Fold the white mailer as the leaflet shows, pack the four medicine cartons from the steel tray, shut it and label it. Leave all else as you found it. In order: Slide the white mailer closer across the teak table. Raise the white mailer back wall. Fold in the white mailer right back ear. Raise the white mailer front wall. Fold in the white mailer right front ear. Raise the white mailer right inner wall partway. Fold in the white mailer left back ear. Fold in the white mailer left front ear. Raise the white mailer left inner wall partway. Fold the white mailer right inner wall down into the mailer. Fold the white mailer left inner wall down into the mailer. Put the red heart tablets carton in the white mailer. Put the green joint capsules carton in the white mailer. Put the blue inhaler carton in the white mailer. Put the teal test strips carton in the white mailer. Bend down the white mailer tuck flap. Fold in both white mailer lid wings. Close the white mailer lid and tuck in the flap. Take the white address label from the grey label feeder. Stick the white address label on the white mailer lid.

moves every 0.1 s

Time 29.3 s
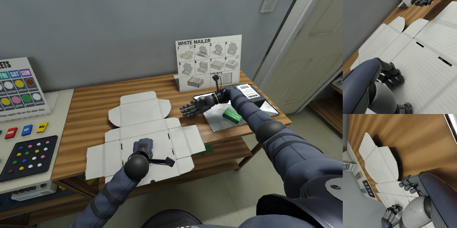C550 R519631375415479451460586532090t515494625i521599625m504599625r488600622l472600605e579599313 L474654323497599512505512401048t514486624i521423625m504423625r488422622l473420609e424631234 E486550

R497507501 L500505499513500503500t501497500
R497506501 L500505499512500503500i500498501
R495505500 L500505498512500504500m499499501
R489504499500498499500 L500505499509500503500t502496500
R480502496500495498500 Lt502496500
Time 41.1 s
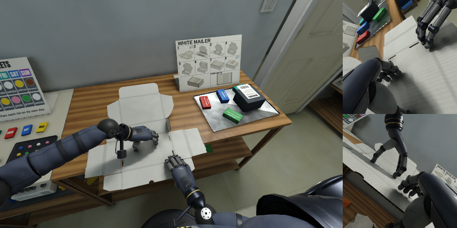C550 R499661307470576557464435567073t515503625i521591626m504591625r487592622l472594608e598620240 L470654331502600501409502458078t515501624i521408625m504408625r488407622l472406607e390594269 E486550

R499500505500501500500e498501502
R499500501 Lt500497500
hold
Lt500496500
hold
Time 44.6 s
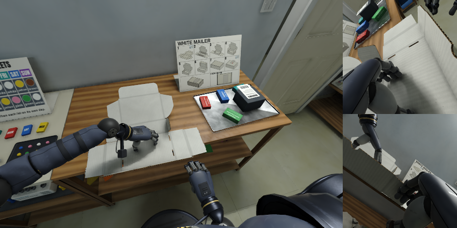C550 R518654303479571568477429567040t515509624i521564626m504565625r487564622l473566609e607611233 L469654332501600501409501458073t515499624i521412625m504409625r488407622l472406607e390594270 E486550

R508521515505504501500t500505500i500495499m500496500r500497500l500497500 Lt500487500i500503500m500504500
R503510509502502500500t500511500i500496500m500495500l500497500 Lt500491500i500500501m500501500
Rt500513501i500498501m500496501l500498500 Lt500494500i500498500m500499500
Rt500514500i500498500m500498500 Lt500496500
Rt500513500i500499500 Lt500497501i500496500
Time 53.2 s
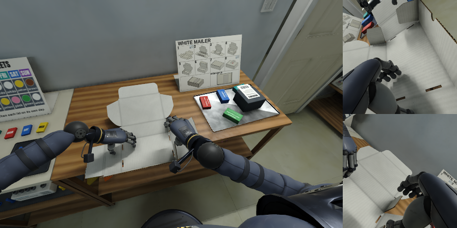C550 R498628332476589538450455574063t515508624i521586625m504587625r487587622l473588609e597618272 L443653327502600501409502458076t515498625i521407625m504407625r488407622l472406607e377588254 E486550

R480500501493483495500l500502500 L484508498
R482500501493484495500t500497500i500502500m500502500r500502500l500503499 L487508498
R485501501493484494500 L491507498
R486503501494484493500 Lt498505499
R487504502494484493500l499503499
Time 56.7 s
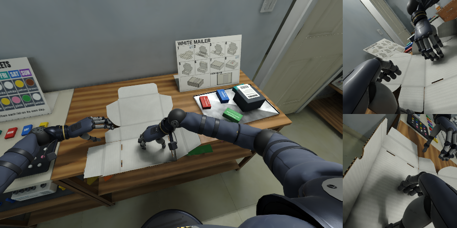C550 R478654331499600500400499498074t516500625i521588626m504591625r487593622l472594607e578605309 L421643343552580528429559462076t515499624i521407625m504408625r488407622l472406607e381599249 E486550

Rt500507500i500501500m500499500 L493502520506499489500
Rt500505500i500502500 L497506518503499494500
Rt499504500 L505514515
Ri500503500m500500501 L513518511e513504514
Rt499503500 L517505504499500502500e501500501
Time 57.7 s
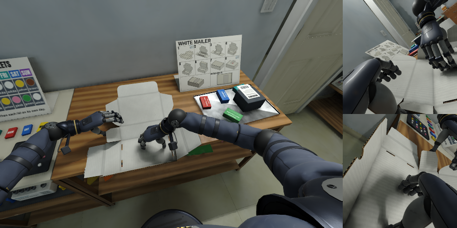C550 R478655331499600500400499498077t516499624i521591626m504590625r487593622l472594607e578605309 L433639348551581529430559460079t514501624i521407625m504408625r488407622l472406607e381597251 E486550

Rt500503500 L537494502493494511500
L536500509494492510500t502496500
Rt499504500i500499500 L534508513495492508500t502497500e503484525
L530515514496491505500
Rt499503501i499500500 L523523516496489504500t502498500
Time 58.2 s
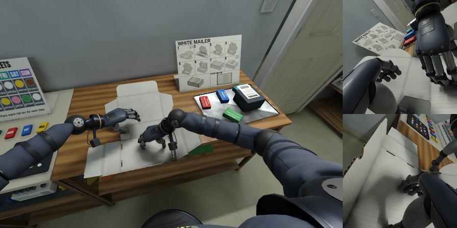C550 R478655331499600500400499498076t516500624i521591626m504591625r487593622l472594607e578605309 L453640351531592525428539443076t515498624i521407625m504408625r488407622l472406607e380589261 E486550

L517527516497488503500
L509518511
L501507504499497501500
Ri501500500 L492492497499494501500e492494494
Rt499504500 L485480492498490502500t500500501e486495484
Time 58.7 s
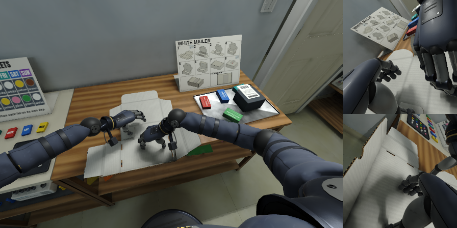C550 R478655331499600500400499498076t516500624i520591626m504591625r487593622l472594607e578605309 L456646354524594525435534432074t516497624i521407625m504408625r488407622l472406607e383587266 E486550

Ri501499500 L473479489497486502500t499501500
Rt499505500i500499500 L460487488498483501500
Rt499504501 L453498488499482501500t499501500
Rt499503501 L453508490499482500500t499500500i500503501m500501500l500503501
L460511483500482500500t499495500i500506501m500505500r500505500l500505502
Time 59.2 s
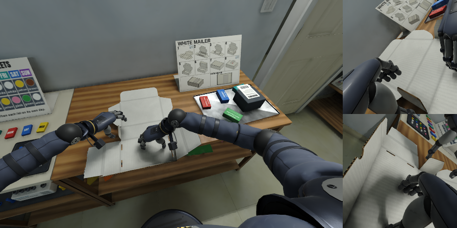C550 R478655331499600500400499498076t516500624i521591625m504591625r487593622l472594607e578605309 L435641348514595528458531414075t515498625i521408625m504408625r488407622l472406607e374588249 E486550

Ri500501500 L469509470502482500500i500507500m500506500l500505502
Rt499503500 L477506457503483500500t500489500i500511500m500512500r500512500l500508501
Rt499504500 L483505449503485500500t500498500i500502500m500499500r500504500l501503500
Rt499505500i500499500 L489508445502487499500t500497500i500505501m500498500
L493509445502487499500t500494499i500510500m500500499r500502500l500502500
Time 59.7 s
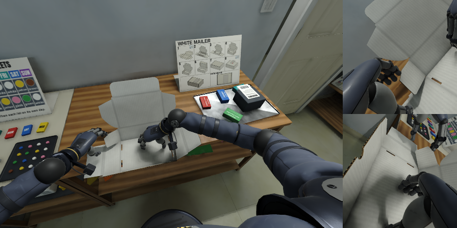C550 R478655331499600500400499498077t516500624i521591626m504591625r487593622l472594607e578605309 L422643325505593536486537408064t515490625i521409625m504413626r488416622l473414609e372592219 E486550

Rt500503501 L496508447504488499500t501492499i500510500r500504500l500504500e503493450
Ri500501500 L499508448505489499500t501492500i500507500m500505500l500504500e505490453
Ri500501500 L501511449505489498500t500497500i500504500m500505500r500505500l500505500e511493453
Rt499502500 L503513448505490498500t500490500i500510500m500512500r500512500l500512500
Rt499504500i500499500 L504514455507491499500i500512500m500512500r500512500l500512500
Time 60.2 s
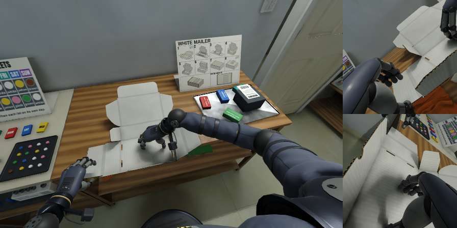C550 R478655331499600500400499498077t516499624i521592625m504591625r487593622l472594607e578605309 L421648296499589546507546411044t515481624i521422625m504422625r488423622l473422609e377588192 E486550

Rt499507500i500497500m500500501 L506515471510494501500t500491500i500512500m500512500r500512500l500512500
Ri500498500 L510517484513496502500t500492500i500512500m500511500r500511500l500510500e539523466
Rt500505500 L515518492515497504500t500492500i500505500m500510500r500506500l500505500
Rt500504501i500501500 L519517496517498505500t500498500i500506500m500505500r500505500l500504500
L522516499518499505500t500498500i500504500m500504500
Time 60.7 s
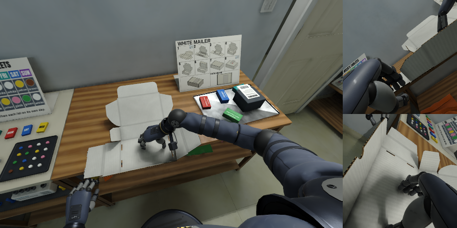C550 R478655331498600500400498498076t516500624i521590625m504591625r487593622l472594607e578605309 L427655287491574567511568427015t516468624i521437626m504439625r488438622l472436609e398600175 E486550

Rt499503501m500501500 L524514501518499505500t499500500i500502500m500501500
Ri500501500 L523512502516499505500t501490497i500505498m500503499
L518509502512500504500t500499500i500502500m500501500
L509504502t501491497i500506498m500503499
L502501501501501500500t499503502i500498501m500499501
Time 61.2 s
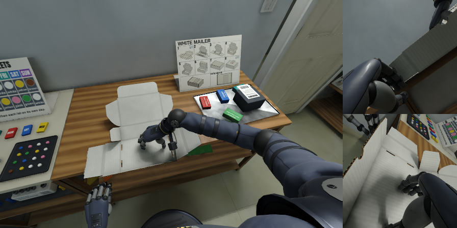C550 R478655331499600500400499498076t516500624i521591626m504591625r487593622l472594607e578605309 L437660288485554583506584446007t516464623i521443625m504441625r488440622l472438609e407611179 E486550

Rt499502500 Lt500498500i500501500m500501500
L499501501500500500500t499504502i500496501m500499501
Lm500499500
Ri500501500
hold
Lt500501500
L500501502
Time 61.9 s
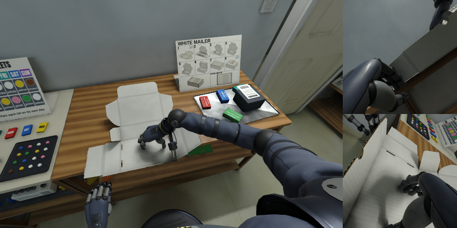C550 R478655331499600500400499498077t516499624i521592626m504591625r487593622l472594607e578605309 L437660288485554583506584447010t515465624i521440625m504440625r488440622l472438609e407611180 E486550

hold
hold
hold
R502512500 L496496510498500500500t500504500i500496500m500496500r500496500l500496500
R502515500 L492493519496499499500r500495500
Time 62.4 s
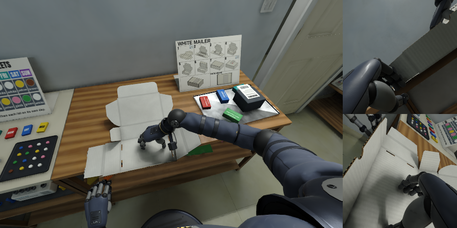C550 R478655332499600501400499498077t516499624i521592626m505590625r487593622l472594607e578605309 L435659291485555582506583445014t515468624i521438625m504438625r488438622l472436609e407611180 E486550

L492493522491497498500t500512500i500488500m500488500r500488500l500490500
L496494521485496496500t500504500i500497500m500496500r500496500l500497500
L501493518483497495500t500510500i500491500m500490500r500491500l500490500
L504492515484497495500t500502500i500498500m500495500r500499500l500497500
L507492513484497496500t500510500i501487500m500489500r500490500l500490500e514510504
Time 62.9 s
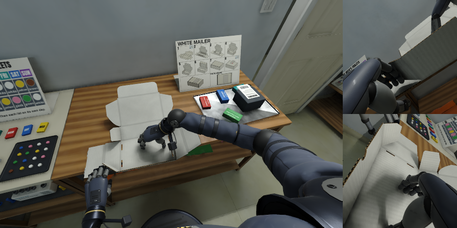C550 R478655332499600501400499498077t516498624i521591625m504590625r487593622l472594607e577605310 L435655299486576563517565426034t515478624i521430625m504427625r488428622l472426609e416615178 E486550

L509492512484498496500t500509500i501485500m500491500r500491500l500492500
R503515500 L512492512483500496500i501485500l500492500
L515491511482500496500t500501500i500494500m500501500r500500499l501500500
L520491508483500497500i500499500
L526492506485501497500t500496500i500498500m500501500r500502500l500500499
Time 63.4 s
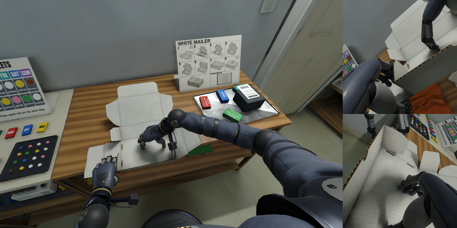C550 R478655332499600501400499498077t516498624i521591625m505590625r487593622l472594607e578605310 L444651303491592538521539410050t515484624i521416625m504422625r488422621l473420610e412621191 E486550

L525494505489501498500t500494500i500509500m500508500r500508500l500507500
L521496503t500494500i500512500m500511500r500506500l500511500
L516498502498500500500t500489500i500512500m500512500r500512500l500512500
L511500502t500489500i500495500m500512500r500512500l500511500e507504505
L506501503t500489500m500505500r500511500l500505500
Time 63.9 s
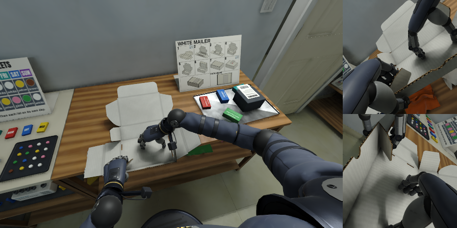C550 R478655332499600501400499498077t516498624i521592625m505590625r487593622l472594607e577605310 L453649303492595531521532407027t515471625i521423626m504437625r488436622l472434609e419626198 E486550

Lt500496500m500505500r500505500l500505500
Lt501500500i500503500m500501500r500497500l500498500
Lt502488496i500511499m500504498
Lt503476491i500517498m500507497
L499501502t504471487i500517496m500508496
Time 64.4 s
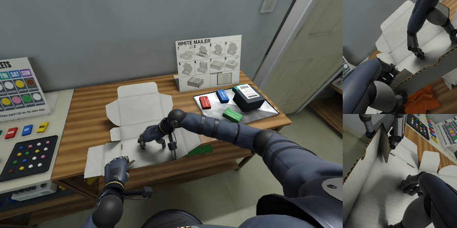C550 R478655332499600501400499498077t516498624i521592625m505590625r487593622l472594607e577605310 L454649303493595530521531407011t515461622i521432624m504439625r488435622l472433609e420627199 E486550

L498500502t502482492i500508498
L495499503t501494498i500501500m500505498r500501500l500501500
L489499504t499504502i500496502m500501500
L484500504501500500500t498506502i500494501m500498500r500499500l500499500
L481503503503500501500t498506502i500494501m500496501r500497500l500497500
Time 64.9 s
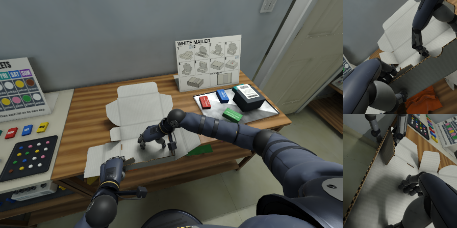C550 R478655332499600501400499498077t516499624i521592625m504591625r487593622l472594607e577605310 L450649304493595531521532408010t517461622i521432624m504440624r488436622l472434609e416625198 E486550

L480507502507500501500t499501500i500499500m500499500r500499500l500499500
L482509498512499502500t499500499i500499500m500499500r500499500l500499500
L484510494514499503500t499504499i500495500m500494500r500494500l500494500
L485511492514500503500t499519501i500485501m500486501r500489500l500486500
R503514500 L481506492510499503500t499524502i500482501m500480501r500484500l500485500e504488475
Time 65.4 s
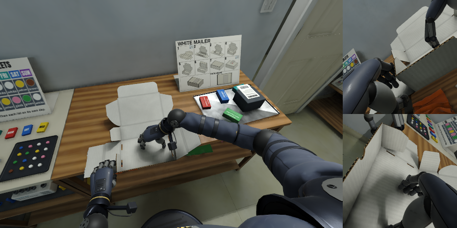C550 R478655332499600501400499498077t516498624i521592625m504590625r487593622l472594607e577605310 L440653302489585551520552417027t515470623i521424625m504432625r488428622l472426610e415618185 E486550

R503511500 L471495493503493501500t500520502i500488501l501490500e494489486
R503509500 L467487496498490500500i500497500m500490500r500492500l501495500
L480491499i500503500l500497500
L494498500499498500500t500502500
hold
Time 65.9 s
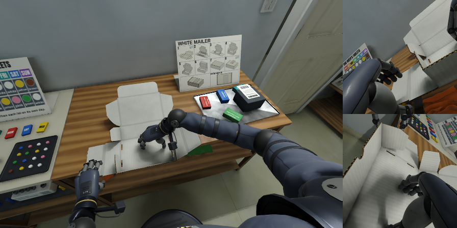C550 R478655331499600500400499498077t516499624i521592625m504591625r487593622l472594607e578605309 L429649299483585551527553420060t515490625i521415626m503416625r488416622l472413610e412614181 E486550

hold
R502508500 L486515501506496502500
L473528501511493504500e529505487
L473524506509496504500e519507498
L478512515504498502500e503508510
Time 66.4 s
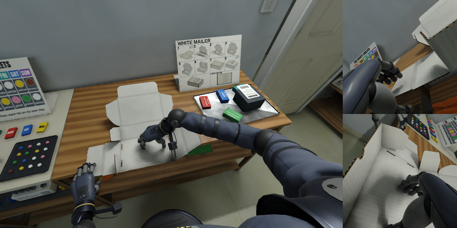C550 R478654332499600500400499498077t516500624i521592625m504591625r487593622l472594607e578605309 L419657301476577559529564429060t515490625i521416626m504416625r488416622l472413610e419616178 E486550

L482501519e493506515
L487491517e488503513
L494473510500500500500e483497506
L502457504e480493502
L511452503e484495505
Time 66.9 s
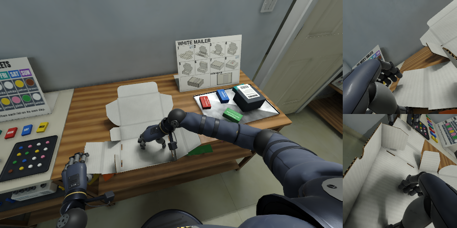C550 R478655331499600500400499498077t516499624i521592625m504591625r487593622l472594607e578605309 L415644306475577559530564429061t515492624i521416626m504416625r488416622l472413610e412616183 E486550

L519455506e492502511
L527460508e503510516
L534466509t501498500e514518520
L541474510t501497500e526523524
L544482511e535524524
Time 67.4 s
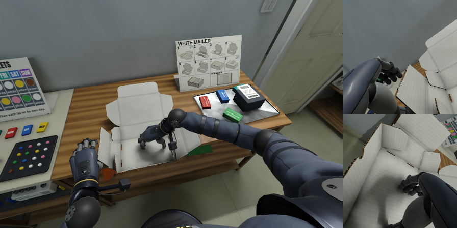C550 R478655331499600500400499498077t516499624i521592625m504591625r487593622l472594607e578605309 L433625310475577559530564429061t514491624i521416626m504416625r488416622l472413610e416623192 E486550

L541490511e536519520
L534497509t502498500e531513515
L516501504
L495502498
L474504490
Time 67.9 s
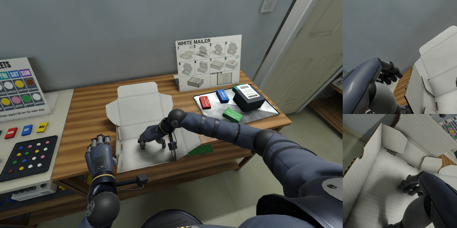C550 R478655331499600500400499498077t516500624i521592625m504591625r487593622l472594607e577605309 L441623311475577559530564429058t515489624i521416626m504416625r488416622l472413610e427628198 E486550

L461507482t501501500
L462512475e463470462
L471515473e473468461
L485510483t500501500e487480476
L496504495t499501500
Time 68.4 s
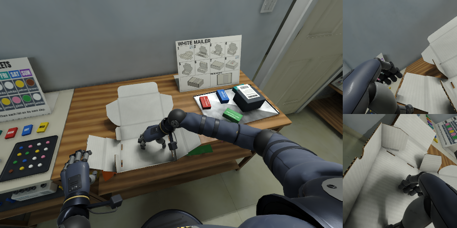C550 R478655332499600500400499498077t516499624i521592625m504591625r487593622l472594607e578605309 L427629300476577559530564429059t516490624i521416626m504416625r488416622l472413610e412615181 E486550

hold
hold
L509501511499506500500
L518501520498512499500t500498500i500502500m500502500r500502500l500502500
L521501526497516499500t500494500
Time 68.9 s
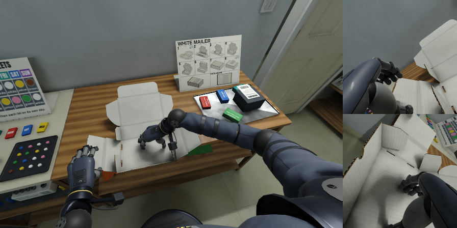C550 R478655331499600500400499498077t516499624i521592625m504591625r487593622l472594607e578605309 L432629306483578560522562425058t515489624i521417626m504416626r488416622l472415610e409616186 E486550

L521501527497518499500t500498500i500502500
L515500524496518500500t500494500i500503500m500502500
L509500521495518500500t500499500m500503500r500502500l500502500
L504499518495518501500t500495500m500502500
L499499516494518502500t500502500r500502500
